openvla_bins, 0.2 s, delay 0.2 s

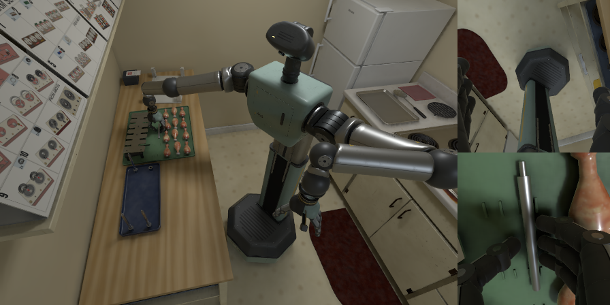R -468 -156 1604, 3 67 74, 98 -16 10, 17, tips 0 -23 143, 23 11 146, 0 12 146, -23 12 146. L 239 238 836, -1 68 74, -94 -25 22, 126, tips 0 76 145, 23 -74 147, 0 -74 147, -23 -74 147. Base. Camera 1106, 1 -68 -74

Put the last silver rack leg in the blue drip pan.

128 128 128 128 128 128 8 128 130 128 128 128 128 128 128 128 128 128 128 128 128 128 128 128 128 255 128 128 128 128 128 128 128 128 128 128 128 128 128 128 128
